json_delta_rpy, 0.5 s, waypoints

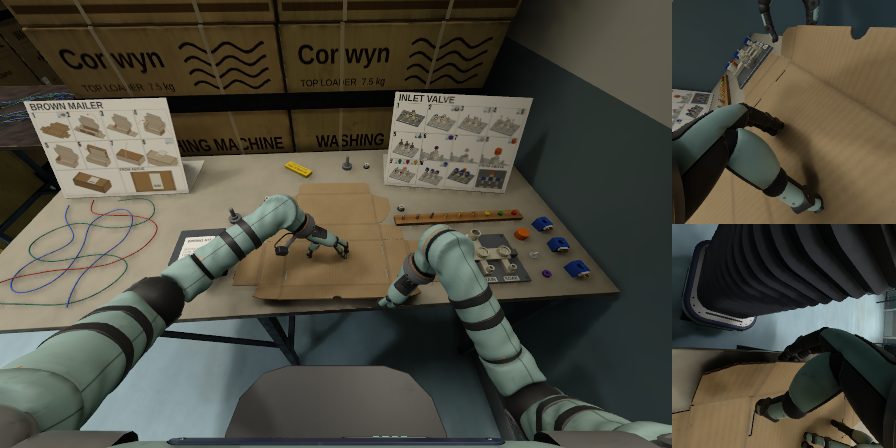R 337 -139 923, 47 0 -88, -65 67 -35, 51, tips 13 8 104, 18 70 105, 5 73 105. L 453 25 893, 1 -2 -100, -2 100 -2, 81, tips 13 9 103, 18 -89 104, 3 -91 105. Base. Head 0 49. Camera 83 0 1481, 64 0 -77, 0 -100 0

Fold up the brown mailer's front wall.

{"right": {"position": {"x": 1.8, "y": 0.8, "z": 0.9}, "rotation": {"roll": 0.4, "pitch": 0.1, "yaw": -0.3}, "grip": 0.59, "thumb": {"thumb_x": 0.1, "thumb_y": 0.0, "thumb_z": 0.0}, "middle": {"middle_x": -3.4, "middle_y": -7.4, "middle_z": -1.0}}, "left": {"position": {"x": -0.8, "y": 1.0, "z": -9.3}, "rotation": {"roll": 1.4, "pitch": 0.5, "yaw": 0.0}, "grip": 0.89, "thumb": {"thumb_x": 1.2, "thumb_y": -4.7, "thumb_z": 0.8}, "middle": {"middle_x": 1.2, "middle_y": 2.8, "middle_z": 2.0}}}
